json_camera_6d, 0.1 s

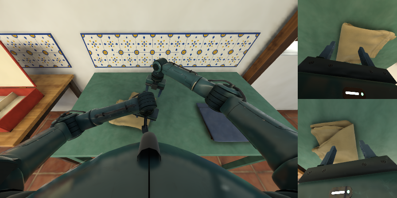R 26 -37 664, -15 63 76, 96 29 -5, 72. L -22 100 549, -8 43 90, -96 -27 5, 72. Base. Head 0 48. Camera 1382, 0 -67 -74
{"right": {"position": [0.026, -0.037, 0.664], "rotation": [0.248, -0.721, 0.647, 0.957, 0.286, -0.048], "gripper": 0.072}, "left": {"position": [-0.022, 0.100, 0.549], "rotation": [-0.259, 0.864, -0.433, -0.963, -0.266, 0.046], "gripper": 0.072}, "base": [0.000, 0.000, 0.000], "head": [0.001, 0.838]}

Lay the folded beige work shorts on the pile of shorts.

{"right": {"position": [0.025, -0.037, 0.664], "rotation": [0.248, -0.721, 0.647, 0.957, 0.286, -0.049], "gripper": 0.072}, "left": {"position": [-0.022, 0.100, 0.549], "rotation": [-0.258, 0.864, -0.433, -0.963, -0.265, 0.047], "gripper": 0.072}, "base": [-0.002, -0.014, 0.000], "head": [0.002, 0.838]}
